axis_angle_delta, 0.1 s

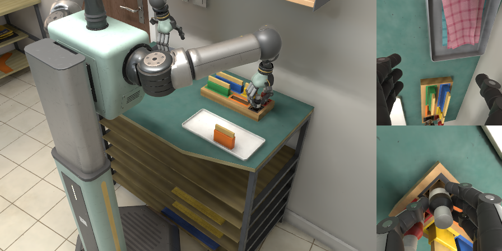R 599 -298 72, -8 5 -100, -77 64 9, 30, tips 0 -23 145, 23 17 146, 0 24 147, -23 18 146. L 575 167 197, 24 -14 -96, 97 2 24, 110, tips 0 65 145, 23 -62 147, 0 -63 146, -23 -63 147. Base. Camera -571 -910 1016, 58 50 -64, 65 -76 -1

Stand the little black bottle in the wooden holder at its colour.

right position: 0.0 0.0 -0.1; gripper: 2.9; thumb: 0.0 -0.1 0.0; index: 0.0 0.0 0.0; middle: 0.0 0.1 0.0; ring: 0.0 0.0 0.0
left position: 0.0 0.0 0.0; gripper: 11.0; thumb: 0.0 0.0 0.0; index: 0.0 0.0 0.0; middle: 0.0 0.0 0.0; ring: 0.0 0.1 0.0
base: 0.0 0.0 0.0
